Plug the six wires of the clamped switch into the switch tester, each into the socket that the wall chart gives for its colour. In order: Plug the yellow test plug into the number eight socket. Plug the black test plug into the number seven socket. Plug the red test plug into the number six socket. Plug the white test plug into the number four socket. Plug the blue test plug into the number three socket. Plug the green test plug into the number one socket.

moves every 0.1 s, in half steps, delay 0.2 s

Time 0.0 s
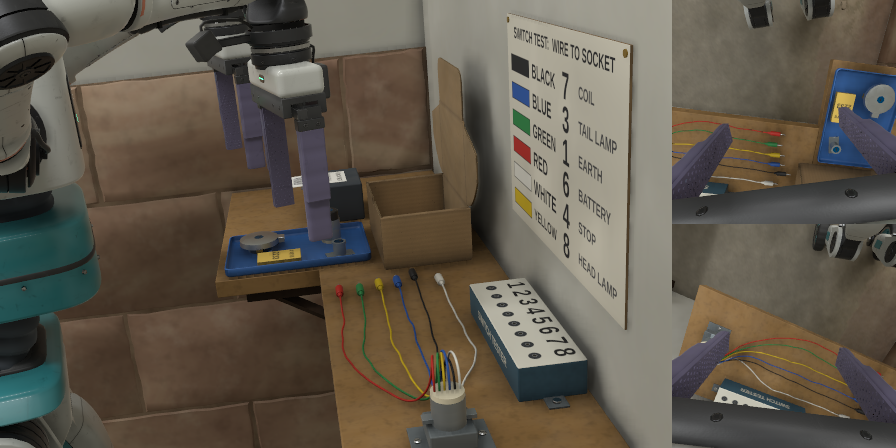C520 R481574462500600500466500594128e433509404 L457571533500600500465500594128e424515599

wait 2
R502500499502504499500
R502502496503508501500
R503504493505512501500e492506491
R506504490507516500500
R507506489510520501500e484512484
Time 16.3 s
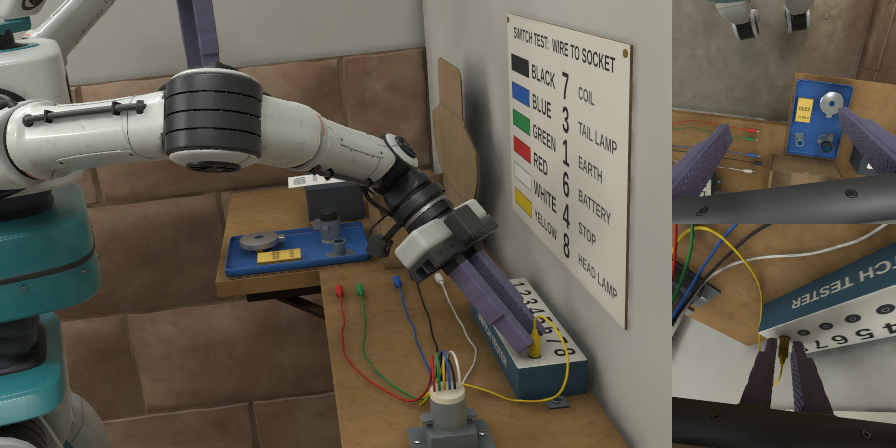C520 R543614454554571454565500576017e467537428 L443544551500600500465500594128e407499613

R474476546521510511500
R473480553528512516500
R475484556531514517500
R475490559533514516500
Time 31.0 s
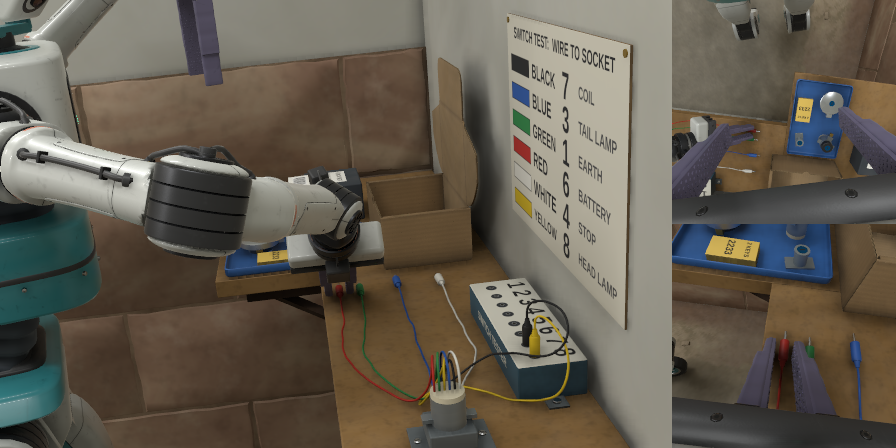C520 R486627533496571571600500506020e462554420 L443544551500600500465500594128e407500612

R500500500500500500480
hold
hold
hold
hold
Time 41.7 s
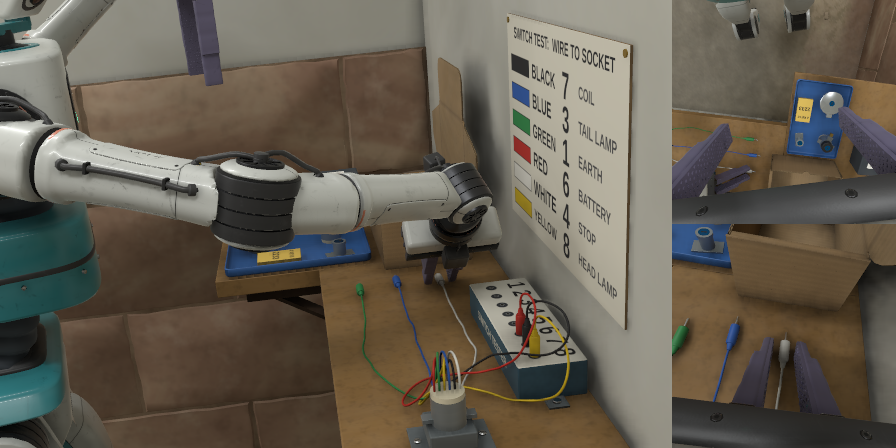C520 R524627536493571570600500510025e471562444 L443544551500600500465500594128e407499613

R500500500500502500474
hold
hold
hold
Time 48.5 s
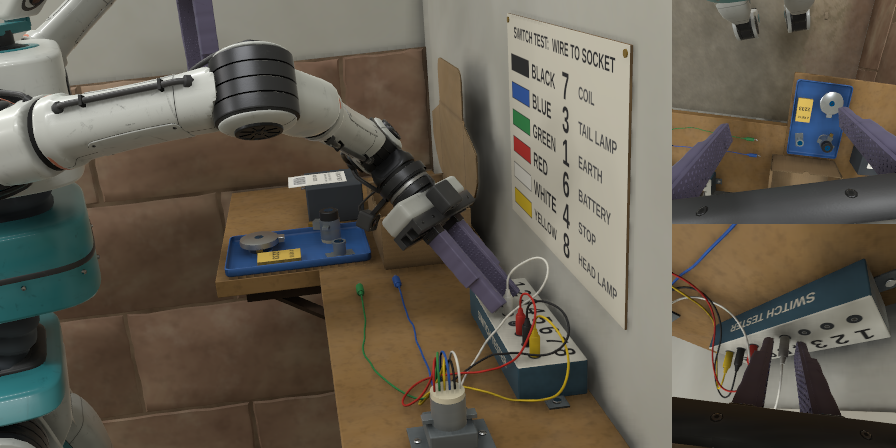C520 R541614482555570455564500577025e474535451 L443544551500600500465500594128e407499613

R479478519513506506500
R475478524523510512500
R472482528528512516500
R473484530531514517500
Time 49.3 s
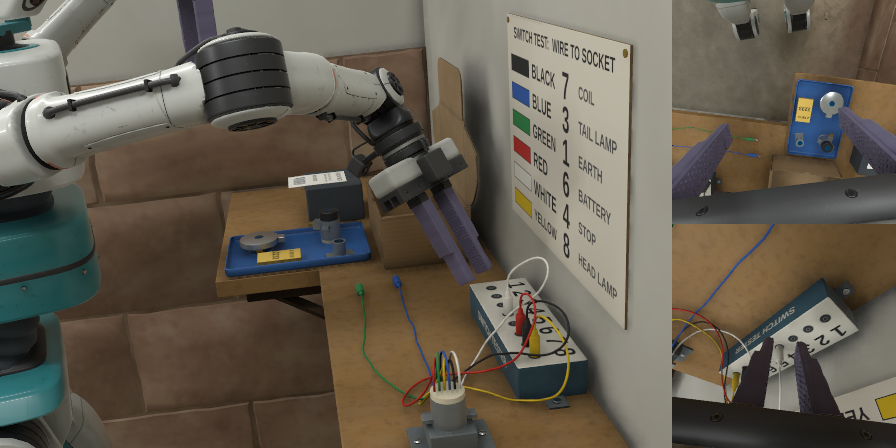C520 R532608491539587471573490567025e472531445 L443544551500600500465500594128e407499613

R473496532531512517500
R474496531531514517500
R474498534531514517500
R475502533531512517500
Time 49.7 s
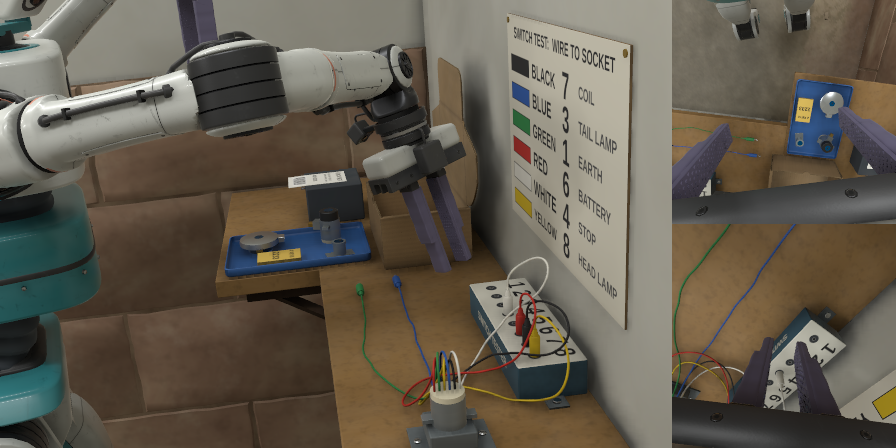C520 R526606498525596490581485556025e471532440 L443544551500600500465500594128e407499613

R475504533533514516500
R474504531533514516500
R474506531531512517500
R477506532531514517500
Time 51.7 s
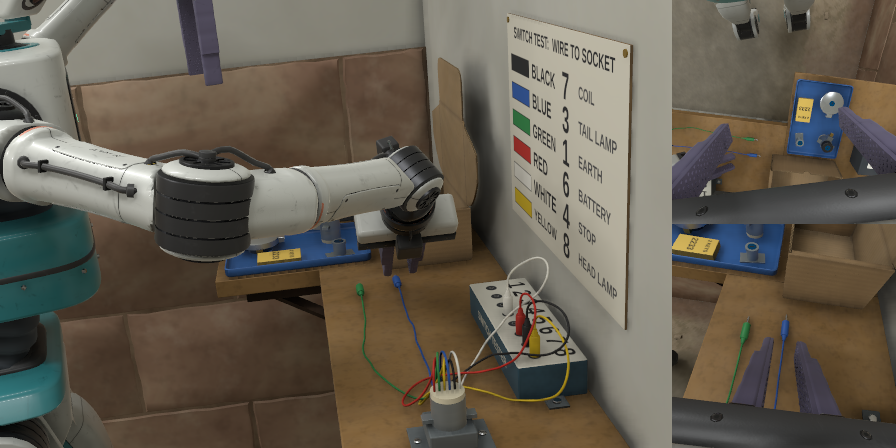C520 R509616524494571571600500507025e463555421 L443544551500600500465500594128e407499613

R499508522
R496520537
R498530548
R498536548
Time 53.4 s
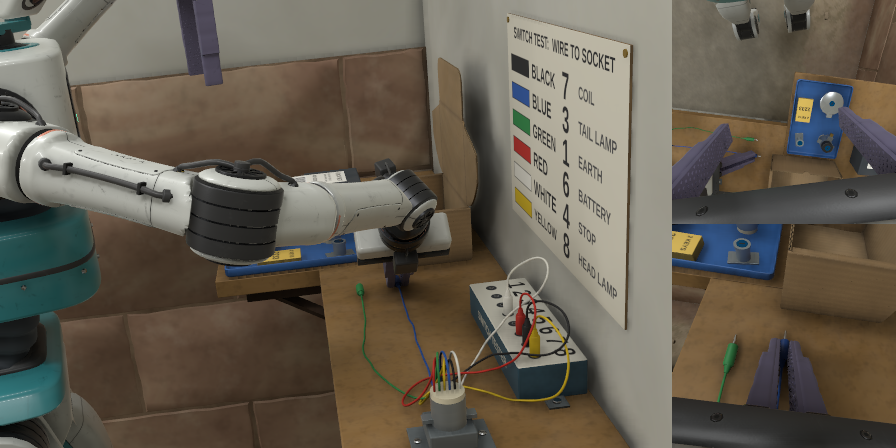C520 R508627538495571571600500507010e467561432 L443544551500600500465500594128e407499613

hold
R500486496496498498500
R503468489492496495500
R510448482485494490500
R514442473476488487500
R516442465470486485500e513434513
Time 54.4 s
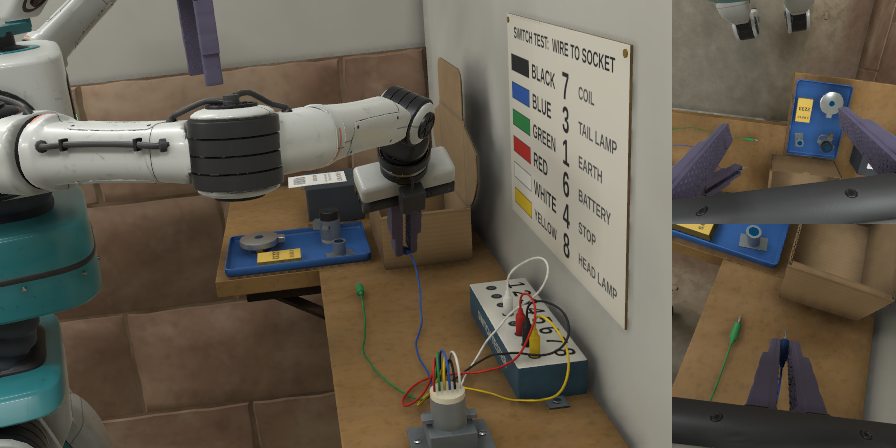C520 R512610528498587549597490521010e470545433 L443544551500600500465500594128e407499613

R523458456470486485500
R524462453469486483500
R524462453469486483500
R525464455469486483500
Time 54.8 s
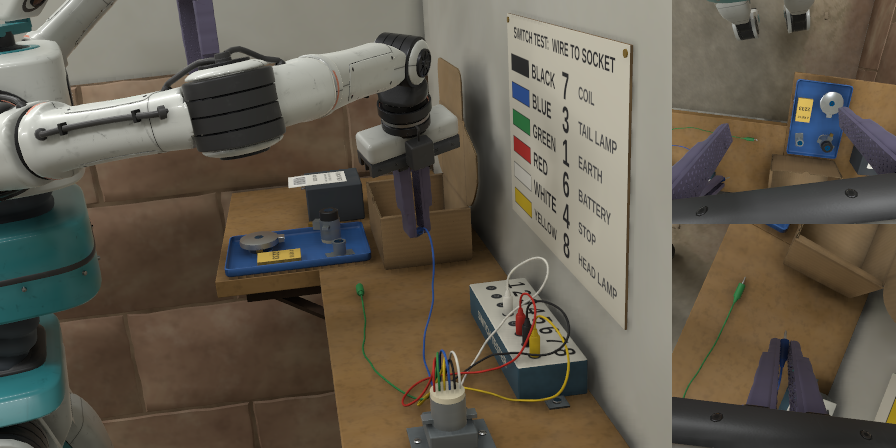C520 R517600518506596529592484535010e470536437 L443544551500600500465500594128e407499612

R525468455469486483500
R524472453469486483500
R525474452470486485500
R527478451470486485500
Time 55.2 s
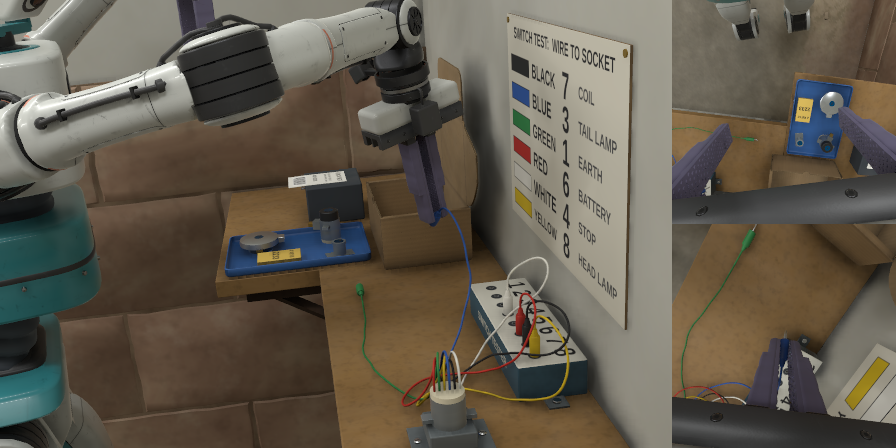C520 R522592508516598507586482548010e470529440 L443544551500600500465500594128e407499612

R530482452471486482500
R530490452471486482500
R531498454469486483500e499488505
R531514458469488483500e502492511
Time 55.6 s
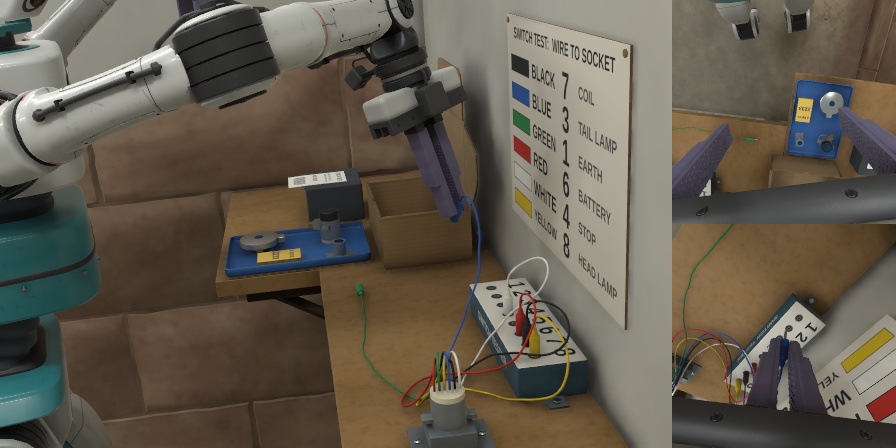C520 R529588497529595488577485561010e469524442 L443544551500600500465500594128e407499613

R532528467469488483500
R527544479472486484500
R522554489472486484500
R515558498471486482500
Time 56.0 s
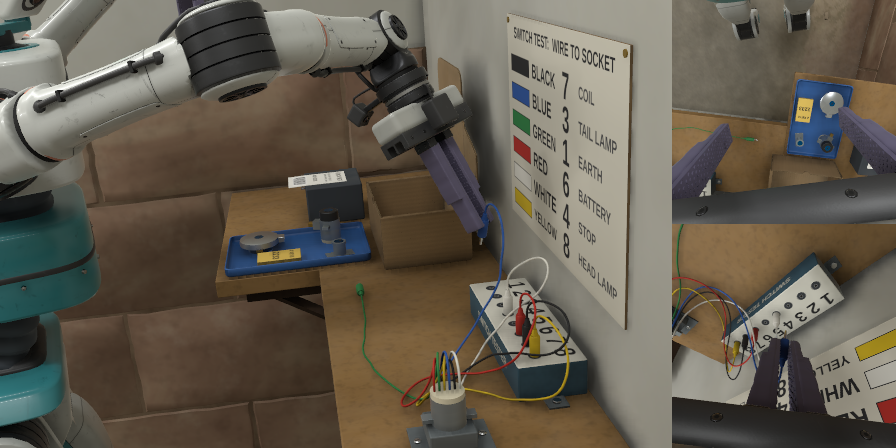C520 R536592489542585470569491572010e470523444 L443544551500600500465500594128e407499613

R512558505472486484500
R509552504482490490500
R507540500492496495500
R504522500
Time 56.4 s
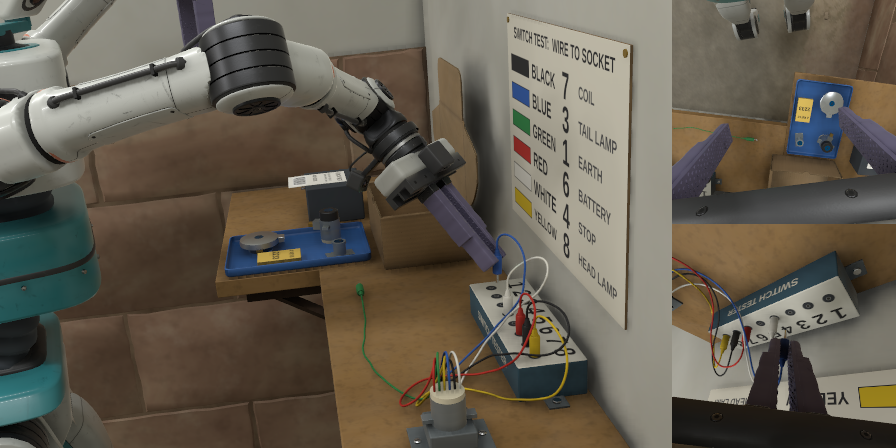C520 R539606488556571458560500580010e473530453 L443544551500600500465500594128e407499613

hold
hold
hold
R501504502
R501510502
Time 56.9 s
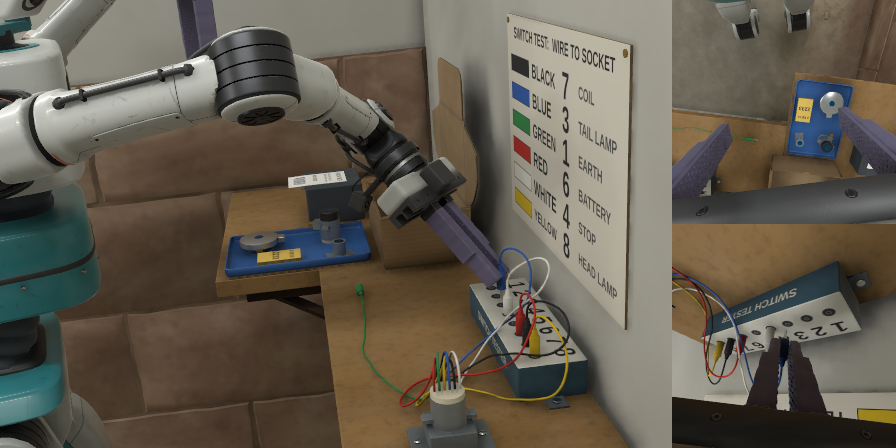C520 R540609488557571457560500580010e474531454 L443544551500600500465500594128e407499613

R501514502
R500516500
R500518500
R500520500
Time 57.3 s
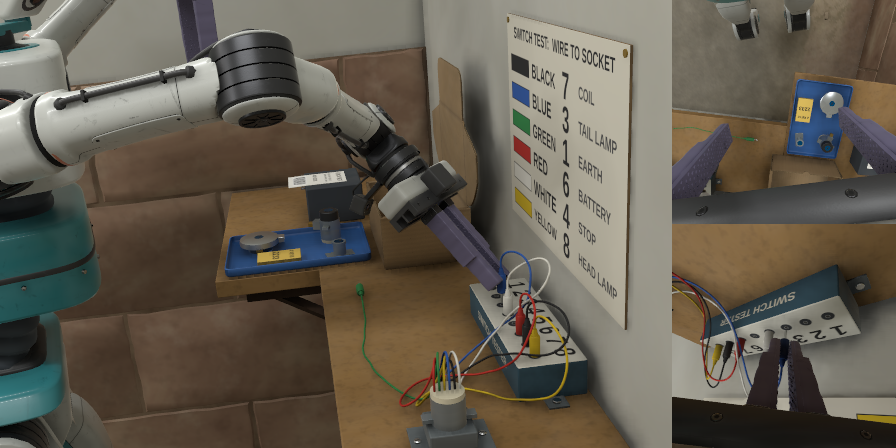C520 R540611489556571457560500580010e474532455 L443544551500600500465500594128e407499613

R500524500502500503500
R500530500503500505500
R498530501
R498534501503498505500
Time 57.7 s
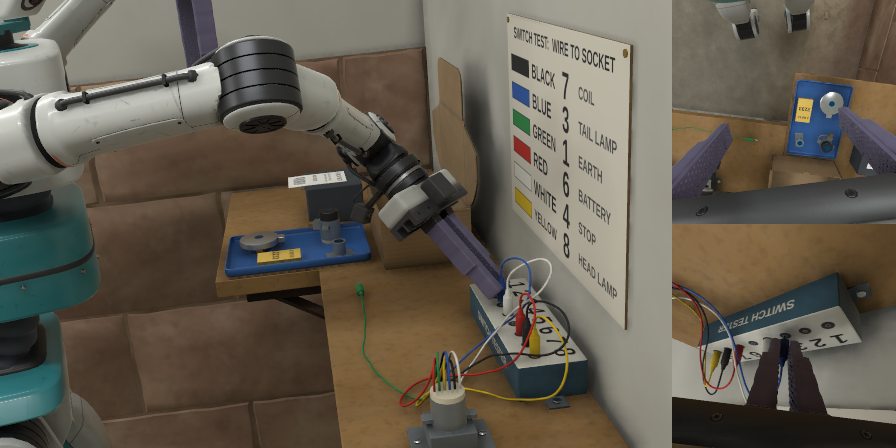C520 R540614489556571457560500580010e474534455 L443544551500600500465500594128e407499613

hold
R498524501
R498514501502500503500
R500504500501500502500
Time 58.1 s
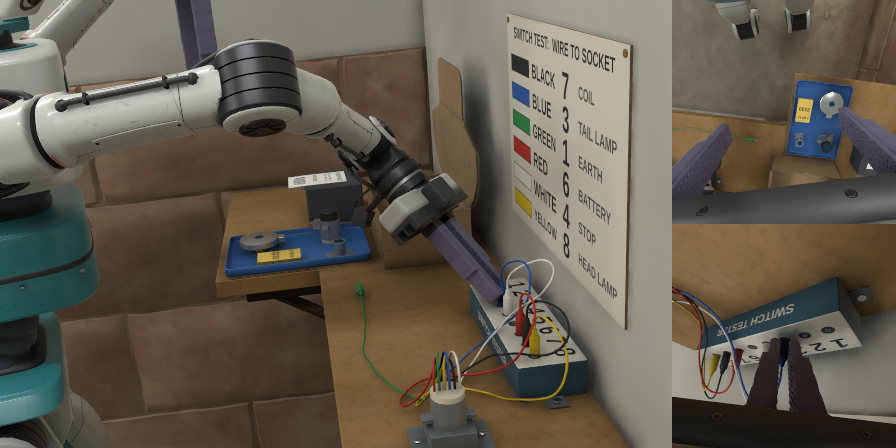C520 R540615489557570457560500580010e474535456 L443544551500600500465500594128e407499613

R500498500
R500496500
hold
hold
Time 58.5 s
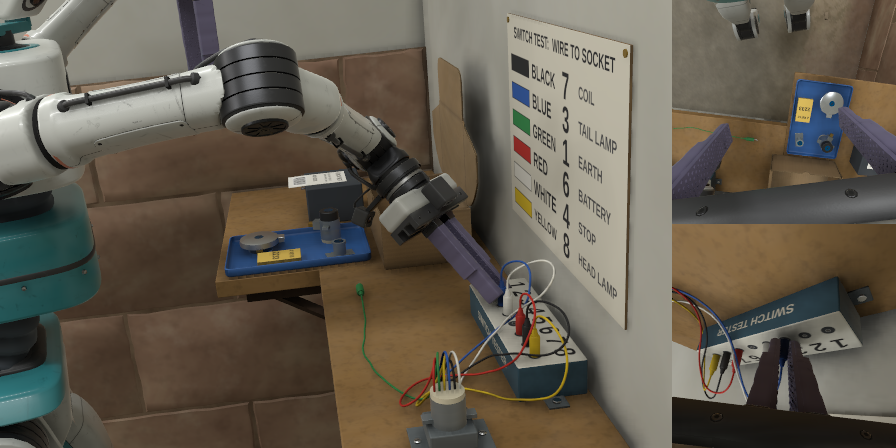C520 R540615489556571457560501580010e474535455 L443545551500600500465500594128e407499613

R498494501499500498516
hold
hold
hold
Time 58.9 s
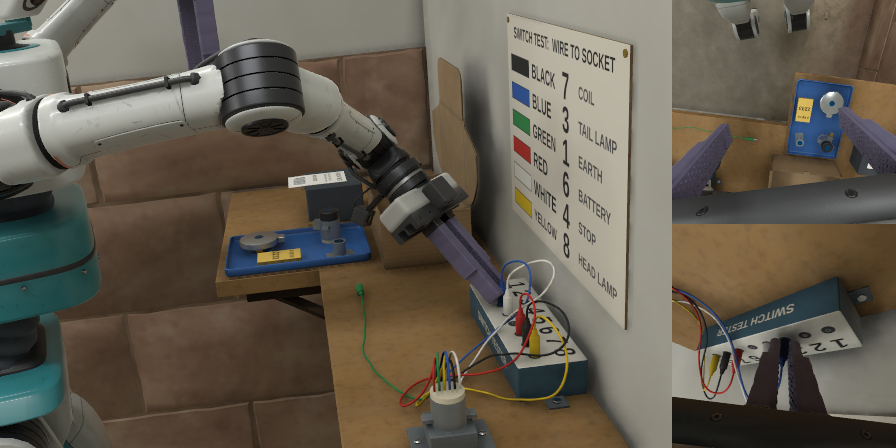C520 R540615488556571457560500580010e474535455 L444544551500600500465500594128e407499613

hold
R498502501
R496498505501500502500
R486486511504502502500
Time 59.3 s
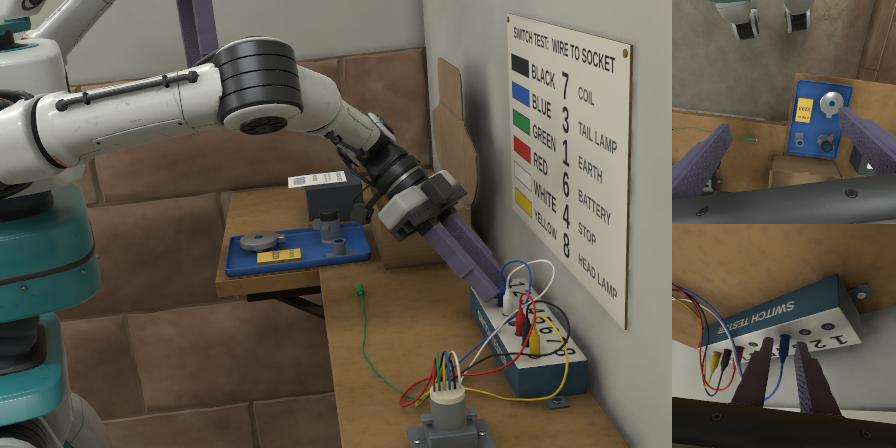C520 R540614489557571457560500580026e474534455 L443544551500600500465500594128e407499613

R474478515513506506500
R469478518523510512500
R466482520528514516500
R465484523529514518500
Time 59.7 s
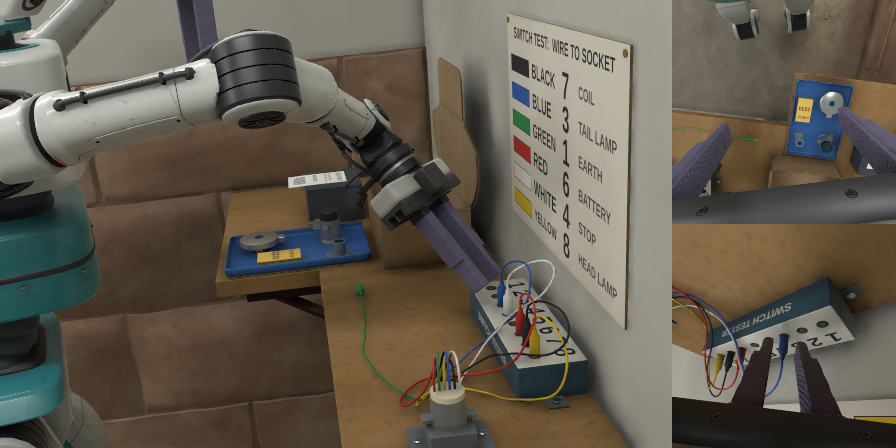C520 R536610491553576461563497578026e474532454 L443544551500600500465500594128e407499613

R463486524532514518500
R462490522532516518500
R461492521531516517500
R462494522531514517500e491496468
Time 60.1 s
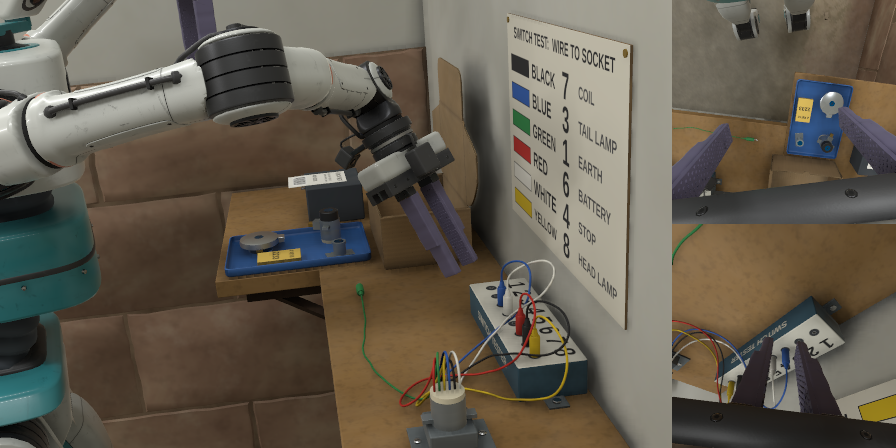C520 R528607496538589475572488569026e472531447 L443544551500600500465500594128e407499613

R462496522531514517500e490498467
R462498522531514517500e490510464
R461500521532514518500
R463502520530514519500
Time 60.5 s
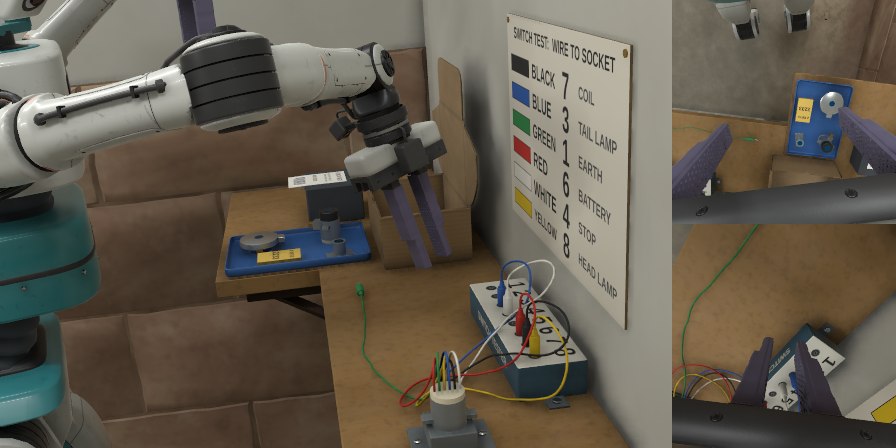C520 R519606501525597494581483556026e470530439 L443544551500600500465500594128e407499613

R464502521529514518500
R462504522531514517500
R464506521531516517500
R466508520531516517500
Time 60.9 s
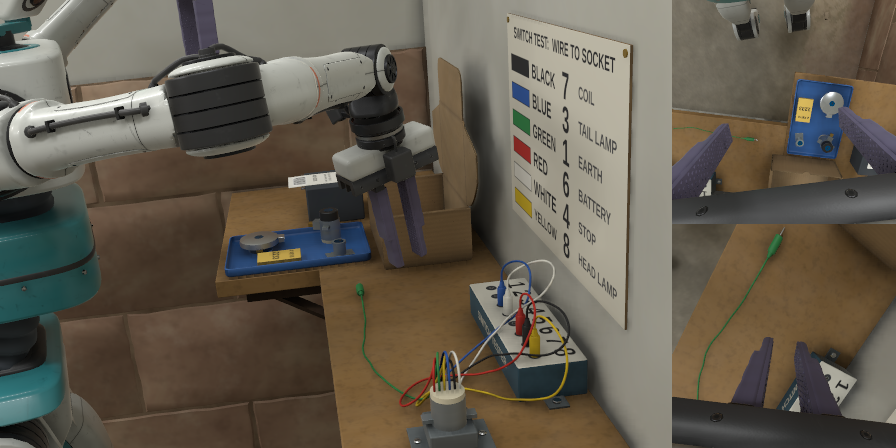C520 R511606506512598515589482543026e468534431 L443544551500600500465500594128e407499613

R467508522531514517500
R466510520532514518500
R466514520532514518500
R470518520531514517500
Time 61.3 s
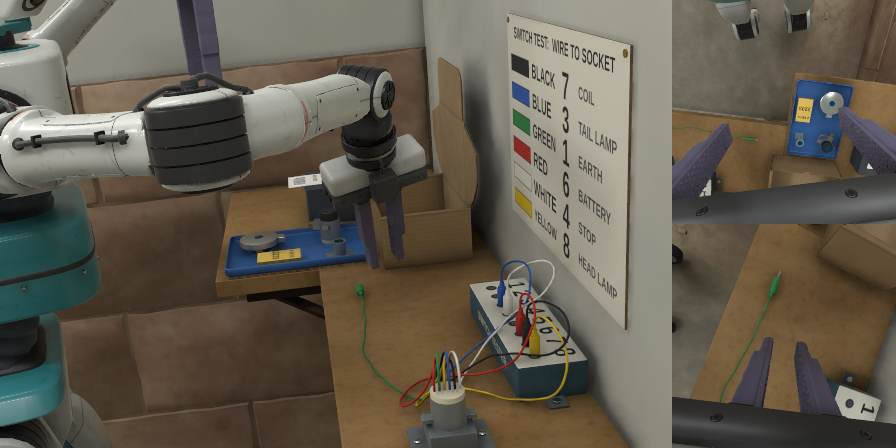C520 R503608511503593537595486528026e464539422 L443544551500600500465500594128e407499613

R473520521531514517500
R476522521531514517500
R482524520530512515500
R490524515526512512500
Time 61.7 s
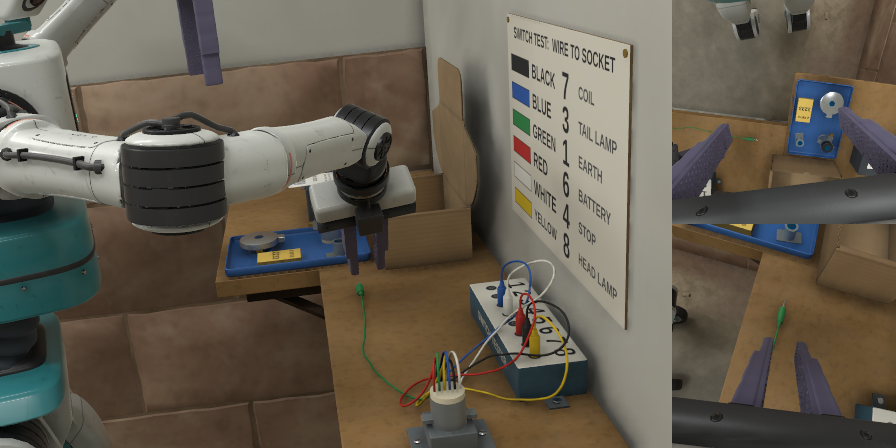C520 R496612516497582558599494514026e459546415 L443544551500600500465500594128e407499613

R496518509517508509500
hold
R500502500
R500502500500500500500
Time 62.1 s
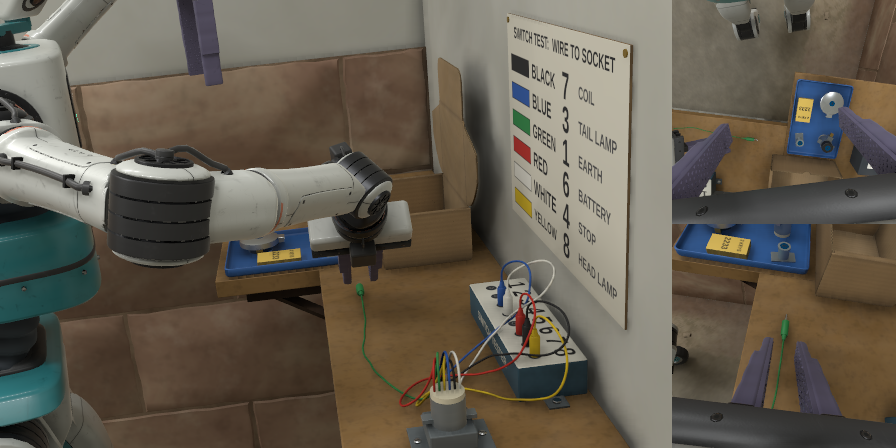C520 R494616519495571570600500507026e455552411 L443544551500600500465500594128e407499613

hold
R499502505
R499506514
R497514527e515500517
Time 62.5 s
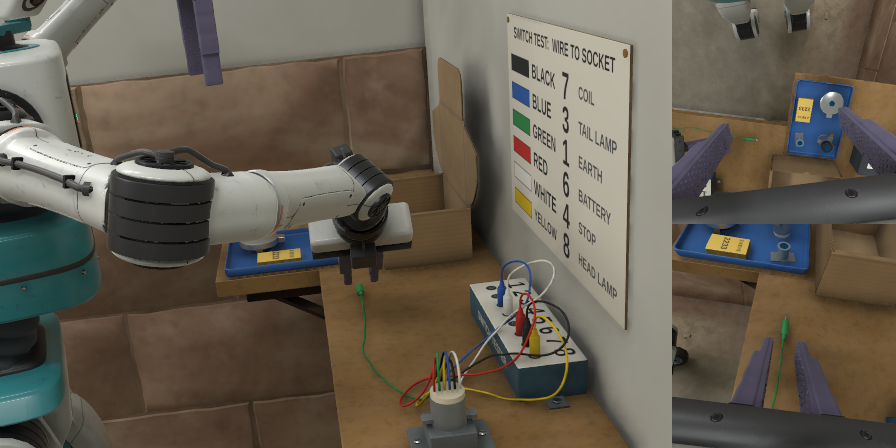C520 R494616519495571570600500507026e455552411 L443544551500600500465500594128e407499613

R496526544e527500533
R497532550e527512538
R499536545e523516535
R498534532
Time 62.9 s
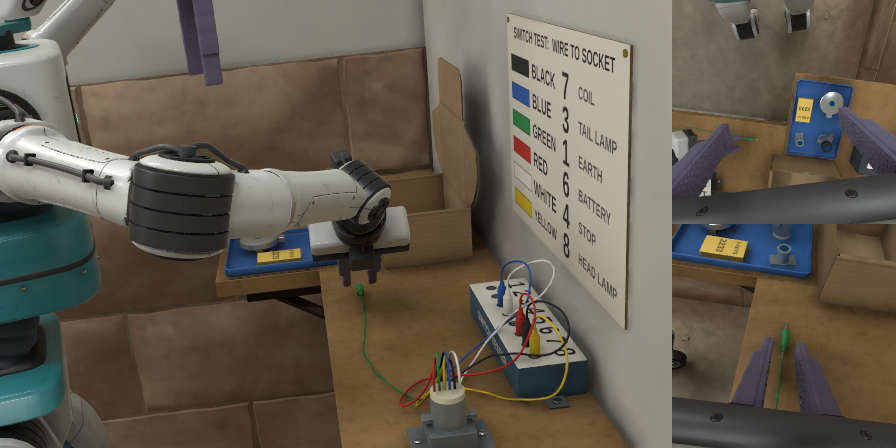C520 R494621526495571570600500507026e459552416 L443544551500600500465500594128e407499613

R500526519
R499518510
hold
R500502500500502500473
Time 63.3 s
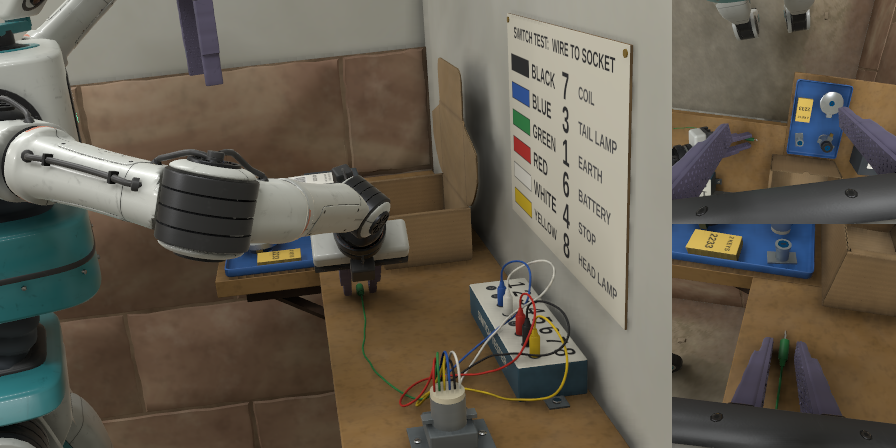C520 R493627533495571570600500507026e463555422 L443544551500600500465500594128e407499613

hold
R500502500500500500500
hold
hold
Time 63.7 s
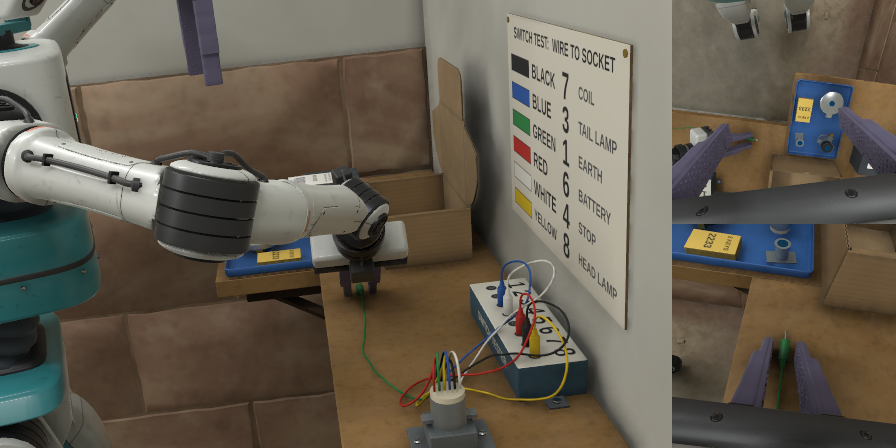C520 R493627533495571570600500506021e463556422 L443544551500600500465500594128e407499613

hold
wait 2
R502488496496498498500
R507470491492496495500
R512456486483490491500
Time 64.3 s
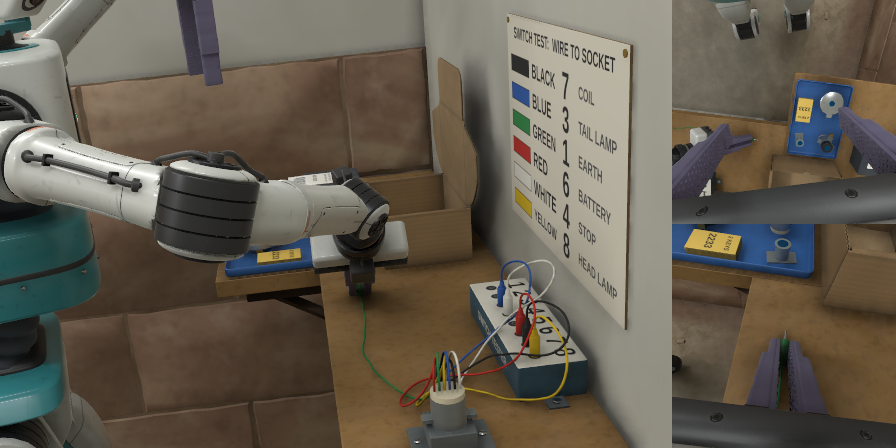C520 R493627533495571571600500506010e463556422 L443544551500600500465500594128e407499613

R520450479475486485500
R527452475471486482500
R526454473471484482500
R529458474471484482500
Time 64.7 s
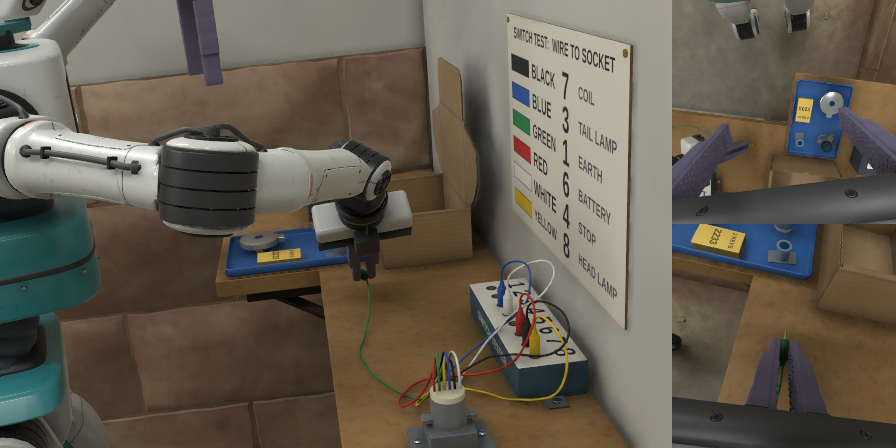C520 R497617529497581559599492515010e465546424 L443544551500600500465500594128e407499613

R532460472469486483500
R532462472469486483500
R533464473471484482500e508458530
R535466472471484482500e508458533
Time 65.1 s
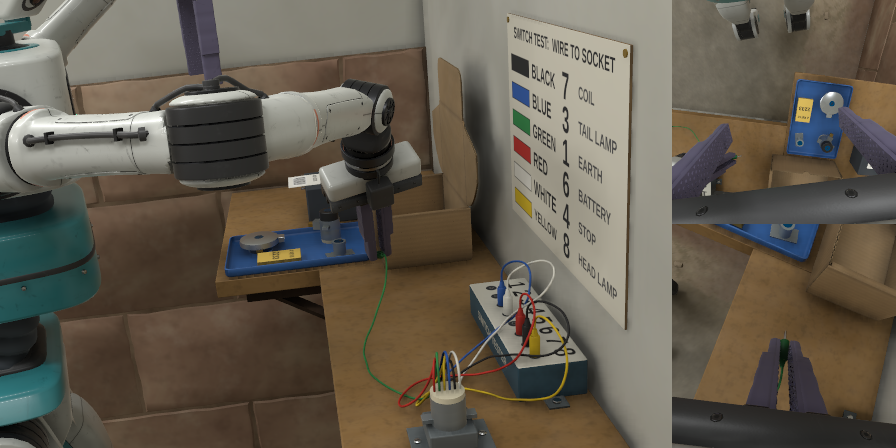C520 R503609523502591542595485527010e467540429 L443544551500600500465500594128e407499613

R535468472471484482500
R535470472471484482500
R536472471471486482500
R536474471471486482500
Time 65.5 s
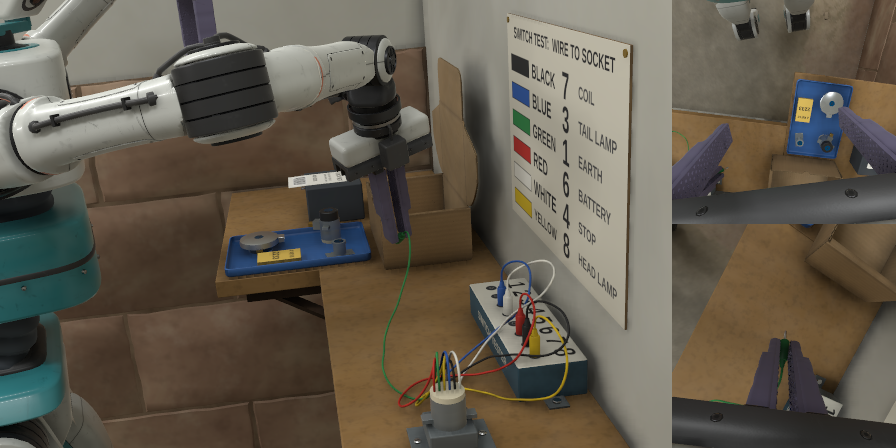C520 R510601517511597522588481543010e469531436 L443544551500600500465500594128e407499613

R538476473471484482500
R539480472471484482500
R540484474471486482500
R540488474471486482500
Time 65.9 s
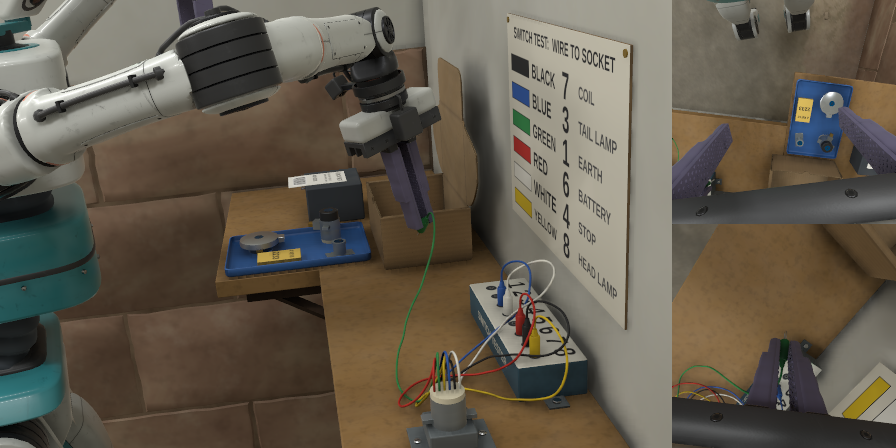C520 R519595511522597502580481557010e470526442 L443544551500600500465500594128e407499613

R540494474471484482500
R542504477471484482500
R540514481471484482500
R534528487473484481500
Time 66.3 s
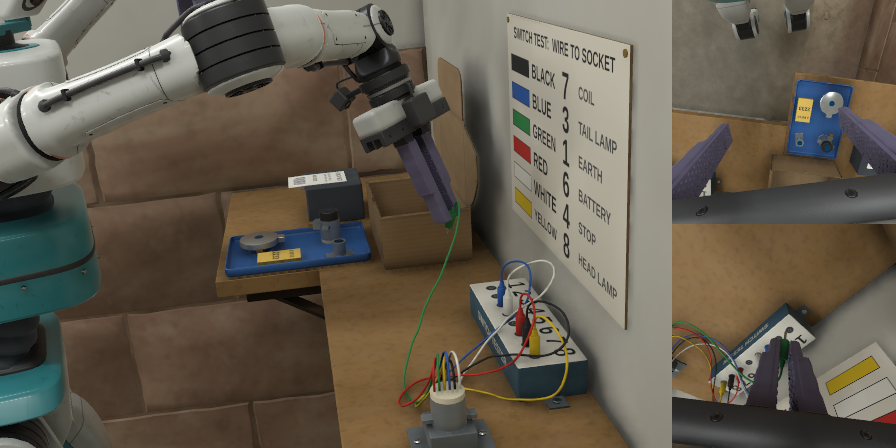C520 R528593505536592484570485570010e471523448 L443544551500600500465500594128e407499613

R528538493473486481500e506508538
R521546499471486482500
R516548504474486483500
R512546505481490488500
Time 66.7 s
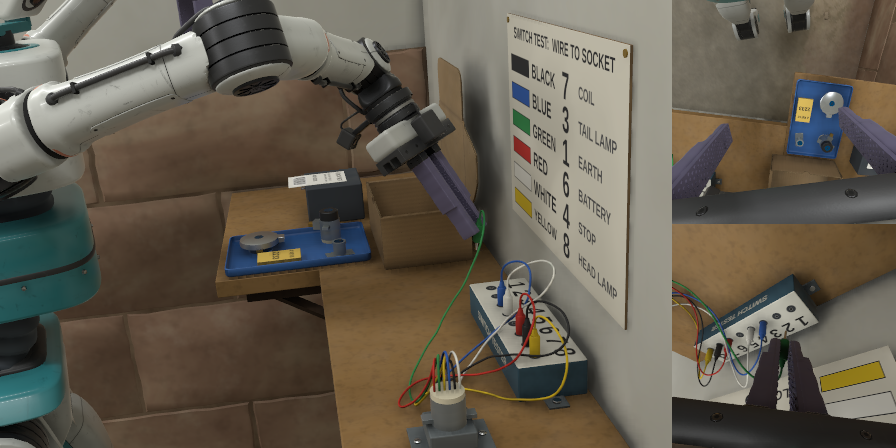C520 R536600501552579468558494581010e472525459 L443544551500600500465500594128e407499613

R508538502491494493500
R505520501
hold
R498500501
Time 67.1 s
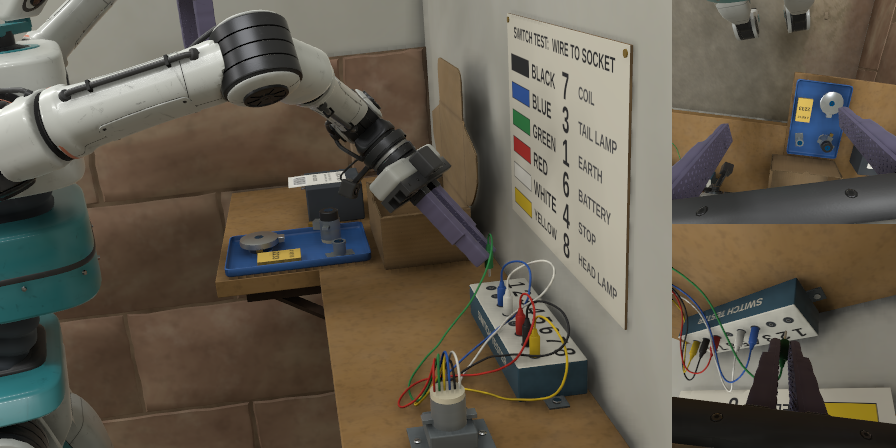C520 R538608502560571463553500585010e474529464 L443544551500600500465500594128e407499613

hold
hold
hold
R502506499
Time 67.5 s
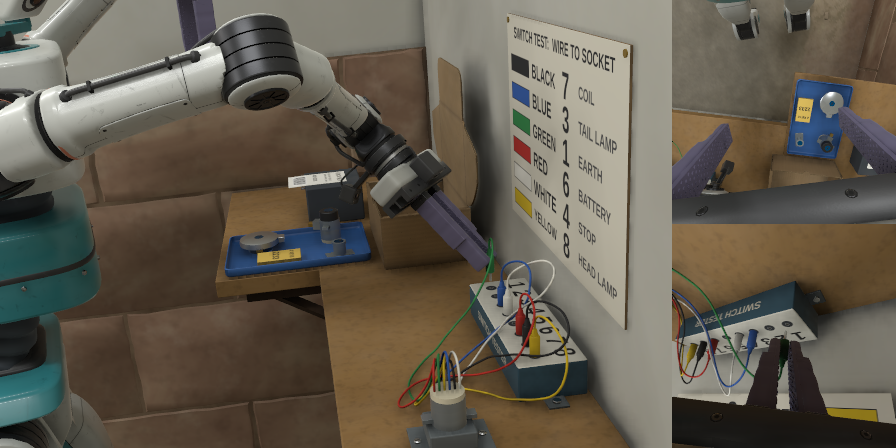C520 R539609502560571463553500585010e474529464 L443544551500600500465500594128e407499613

R503512501
R503516501
R500516500
R498516501
R498522501
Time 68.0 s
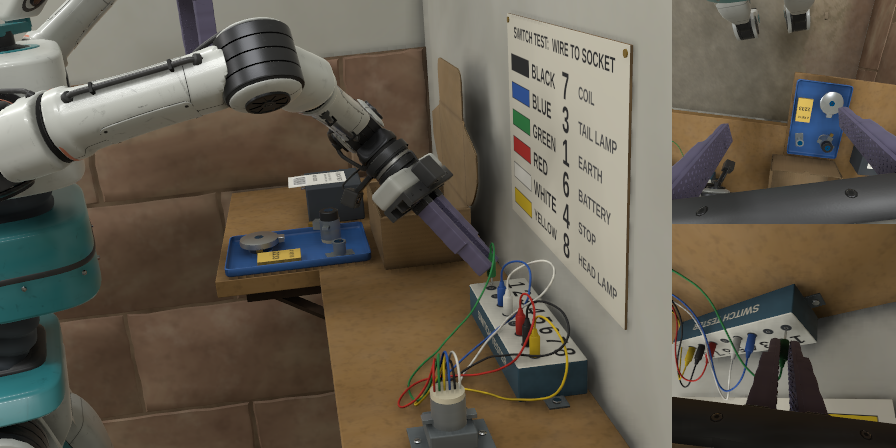C520 R539611502560571463553500585010e474531464 L443544551500600500465500594128e407499613

R500526500502500503500
R500530500501500506500
R500532500
R500534500503498505500
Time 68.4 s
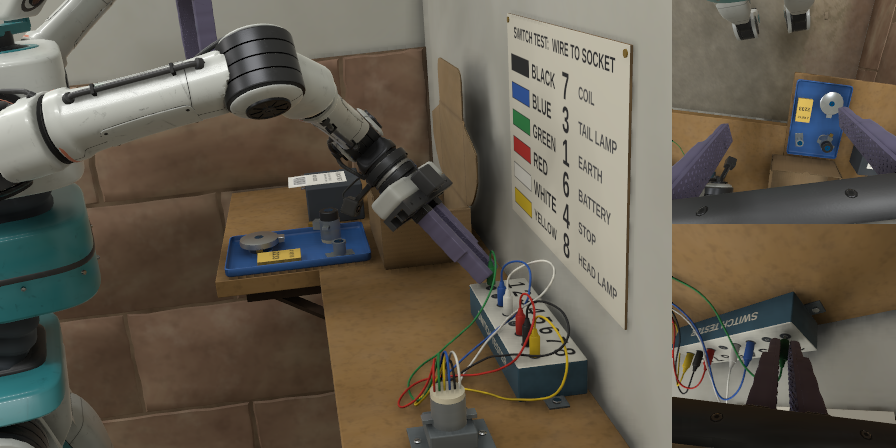C520 R539614502560570463553500585010e474532465 L443544551500600500465500594128e407499613

hold
hold
R499516498502500503500
R499504498501500502500
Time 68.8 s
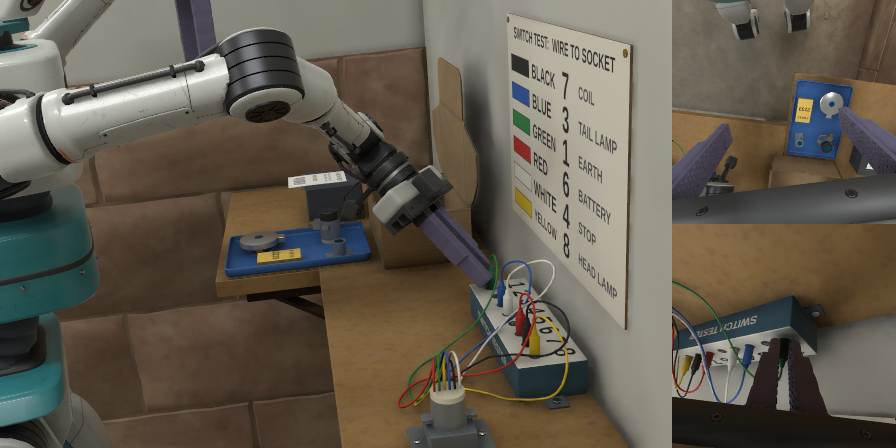C520 R539615502560570463553500585010e474533465 L443544551500600500465500594128e407499613

R500500500
R500496500
hold
hold
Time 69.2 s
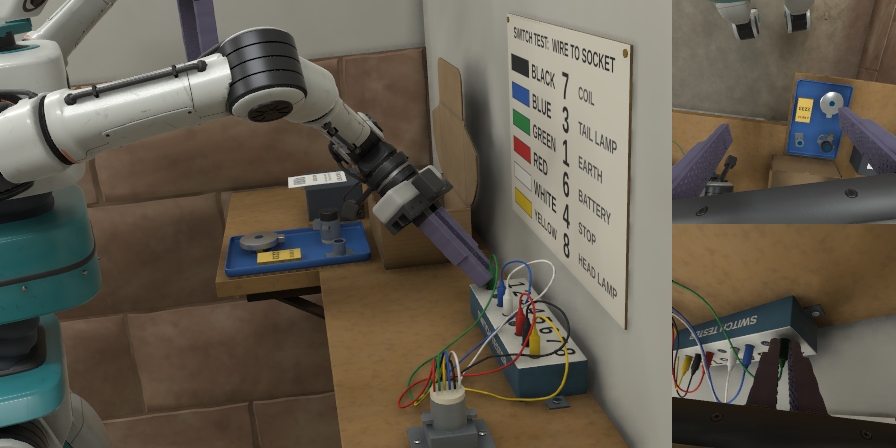C520 R539615502560571463553500585010e474533465 L443545551500600500465500594128e407499613

R500496500499500498513
hold
hold
hold
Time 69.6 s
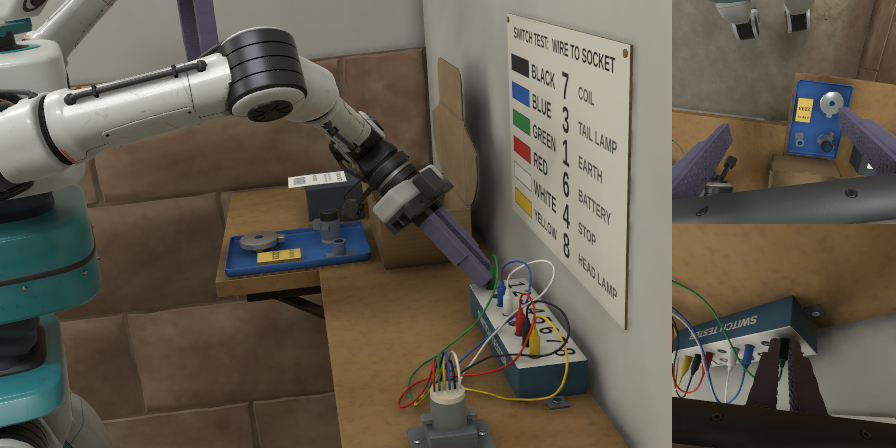C520 R539615502560571463553500585010e474533465 L443544551500600500465500594128e407499613

hold
hold
R493496504
R484482507
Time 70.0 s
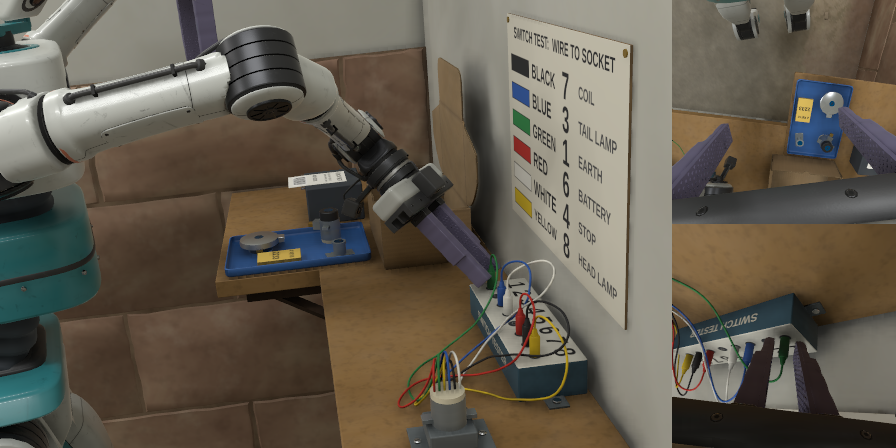C520 R539614502560571463553500585023e474532465 L443544551500600500465500594128e407499613

R466462513500500500503
R448442515
R435432513499500503520
R432428508
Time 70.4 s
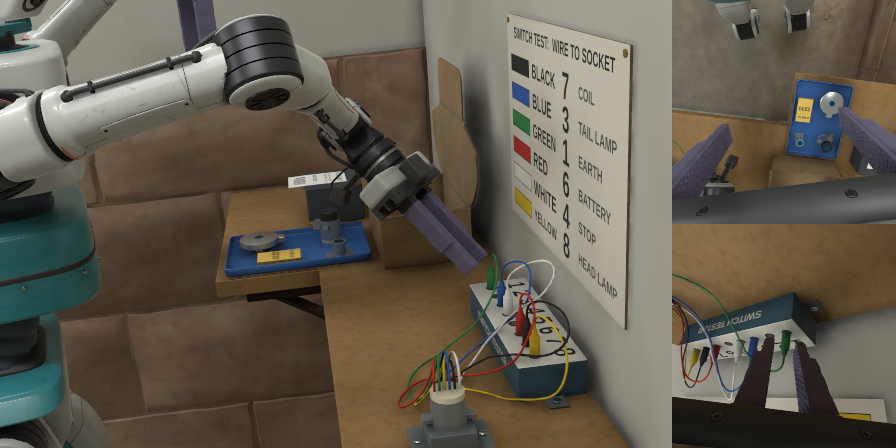C520 R533608505561570463552499585023e474529465 L443544551500600500465500594128e407499613

R441438502500502500506
R457456498
R475476496
R490492499498500501500
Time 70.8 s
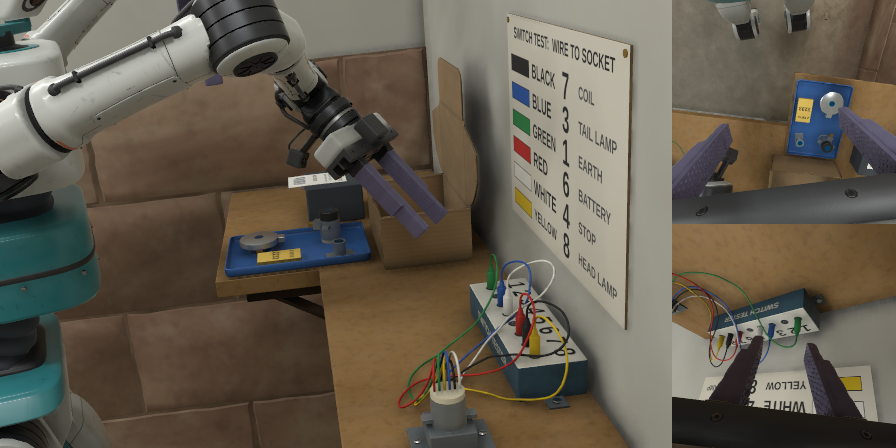C520 R519593506561571463552499585049e470518461 L443544551500600500465500594128e407499613

hold
hold
hold
hold
